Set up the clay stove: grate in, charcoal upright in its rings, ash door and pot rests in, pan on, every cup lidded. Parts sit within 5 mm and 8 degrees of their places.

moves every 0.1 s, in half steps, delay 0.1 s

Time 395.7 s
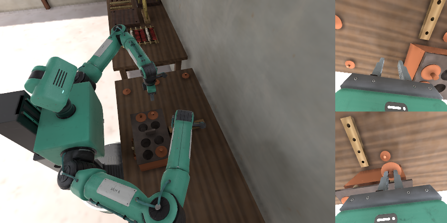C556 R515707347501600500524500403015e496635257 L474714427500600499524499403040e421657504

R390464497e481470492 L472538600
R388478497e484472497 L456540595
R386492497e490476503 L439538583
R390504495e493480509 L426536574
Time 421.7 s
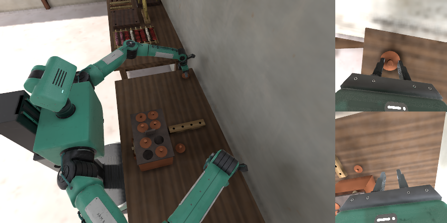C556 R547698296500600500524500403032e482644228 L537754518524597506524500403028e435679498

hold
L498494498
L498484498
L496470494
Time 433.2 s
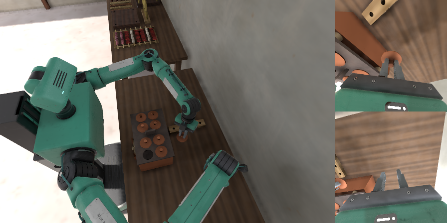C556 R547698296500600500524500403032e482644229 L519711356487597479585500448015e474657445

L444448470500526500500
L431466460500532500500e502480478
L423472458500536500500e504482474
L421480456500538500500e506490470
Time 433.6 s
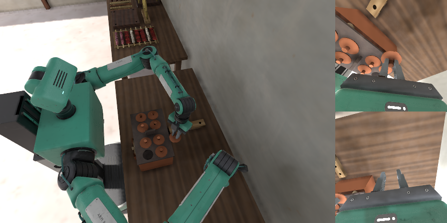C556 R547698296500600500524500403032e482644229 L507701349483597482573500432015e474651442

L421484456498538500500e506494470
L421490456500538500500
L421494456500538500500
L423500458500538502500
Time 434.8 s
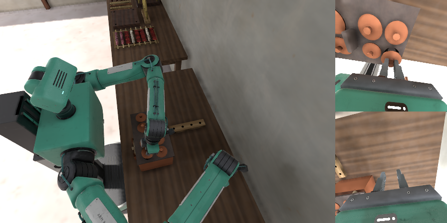C556 R547698296500600500524500403032e482644229 L474704329476597494525500403015e478652425

hold
L498498502
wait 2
L496506502
L494516502e502506500
L494522502e502508500
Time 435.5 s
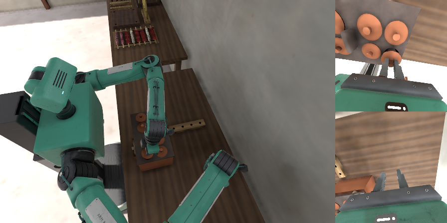C556 R547698296500600500524500403032e482644229 L474705329476597494525500403015e478652425

L496522502e502510500
L496520502
L496514502500500500517
L498508502
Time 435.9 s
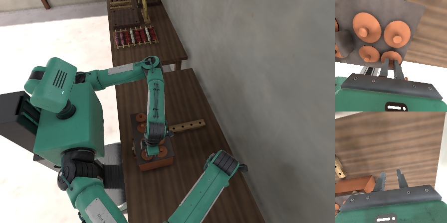C556 R547698296500600500524500403032e482644229 L474710329476597494525500403015e478654425

L498502502
hold
hold
hold
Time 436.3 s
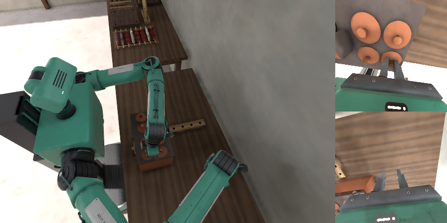C556 R547698296500600500524500403032e482644229 L474711329476597494525500403024e478655425

L498496502
L498484502
L498472502
L498460506
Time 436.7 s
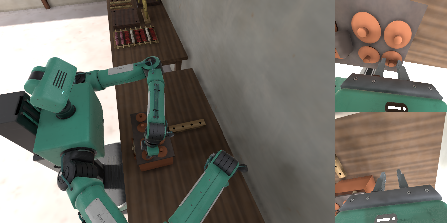C556 R547698296500600500524500403032e482644229 L474710329476597494525500403032e478654425

L495454514500500498500
L489456537500500494500
L483462563501500492500
L479462587503500492500
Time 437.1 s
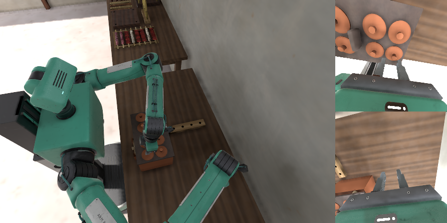C556 R547698296500600500524500403032e482644229 L473701333478597494525500403032e477649429

L477460594503500492500e467466584
L477458592503500490500e463468583
L479462583503500490500e464478573
L485472561502502494500
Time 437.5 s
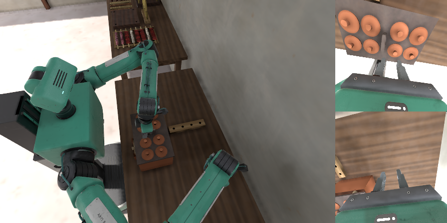C556 R547698296500600500524500403032e482644229 L469693352485599495525499403032e470643447

L491482539502502496500
L495492518
hold
L498498502
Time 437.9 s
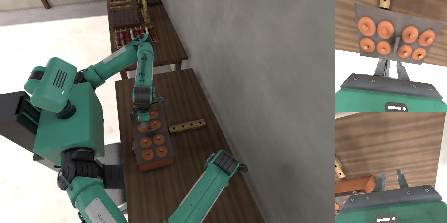C556 R547698296500600500524500403032e482644229 L467689361488599496524499403032e465641455

hold
L496498504500500500528
L495496512
L492490525
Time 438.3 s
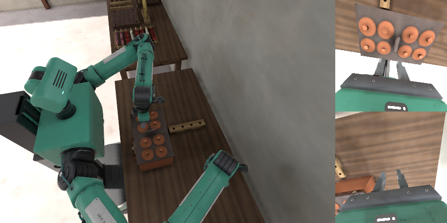C556 R547698296500600500524500403032e482644229 L467689361488599497524500403043e465641455

L486484547
L481476567
L477472582
L475470590
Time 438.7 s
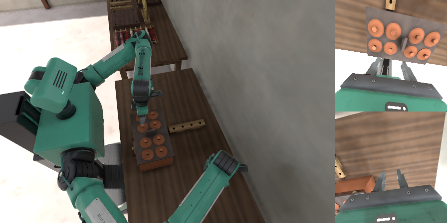C556 R547698296500600500524500403032e482644229 L465686370488599497524500403060e461641464

L475468592
L475468592
L477470584e435504567
L478474575
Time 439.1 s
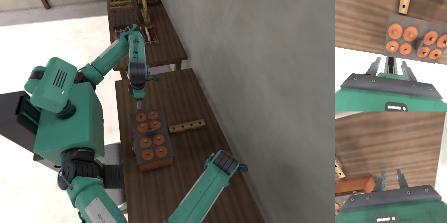C556 R547698296500600500524500403032e482645229 L459679392488599496524499403060e444642484

L484480555
L489488535
L495494516
hold
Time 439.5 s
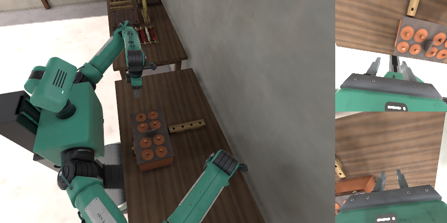C556 R547698296500600500524500403032e482644229 L457675402488599496524499403060e437643490

hold
hold
hold
hold
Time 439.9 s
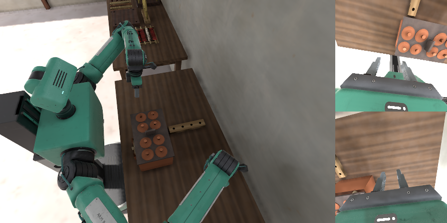C556 R547698296500600500524500403032e482644229 L457675402488599497524500403060e437643490

hold
hold
hold
hold
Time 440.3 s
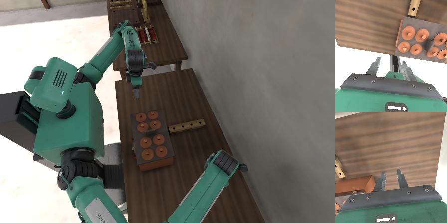C556 R547698296500600500524500403032e482644229 L457675402488599497524500403060e437643490

hold
hold
hold
hold
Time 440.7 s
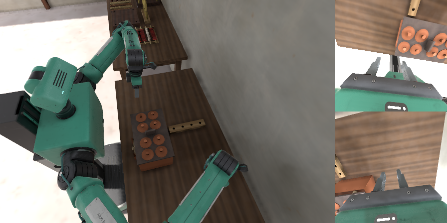C556 R547698296500600500524500403032e482644229 L457675402488599497524500403060e437643490

done
